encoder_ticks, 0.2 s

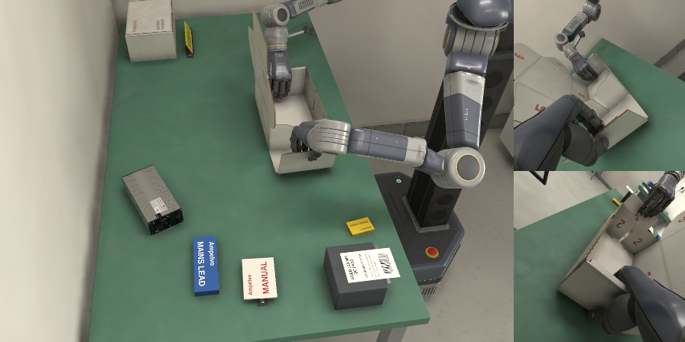R joints 52 55 -87 87 84 -71 -62, 446 -128 21, 4 -4 -100, -2 100 -4, 4, tips 16 33 124, 20 52 125, 4 53 125, -13 52 122, -28 52 109. L joints 67 52 -68 87 94 -91 -78, 442 239 101, 11 -15 -98, 1 99 -15, 0, tips 15 -34 122, 20 -49 124, 4 -49 124, -13 -48 122, -28 -50 110. Torso joints 566. Base. Camera 705 1146 1019, -9 -68 -72, -99 15 -1
2637,2678,1060,3043,3004,1238,1344,4,16,33,124,20,52,125,4,53,125,-13,52,122,-28,52,109,2807,2641,1276,3036,3117,1007,1156,0,15,-34,122,20,-49,124,4,-49,124,-13,-48,122,-28,-50,110,566,0,0,2048

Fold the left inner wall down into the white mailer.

2620,2674,1057,3005,3014,1227,1338,0,17,55,116,20,44,121,5,48,122,-12,48,120,-27,51,109,2770,2694,1272,3093,3105,1021,1260,0,16,-44,119,20,-40,121,4,-46,123,-13,-47,122,-28,-50,109,564,0,0,2048
